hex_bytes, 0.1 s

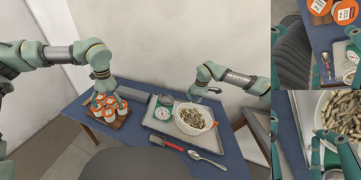R 388 439 418, 19 98 11, -84 22 -49, 53, tips 0 -86 146, 8 4 147, -8 4 147. L -127 338 309, 0 100 0, 9 0 100, 119, tips 0 68 147, 59 -33 147, -59 -34 147. Base. Head 0 40. Camera 1367, 0 65 76, 100 0 0

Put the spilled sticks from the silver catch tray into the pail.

8C28B37D67FE803815A28800800800800800800800800800800800800800800800282800800800800800800800800800800800800800800
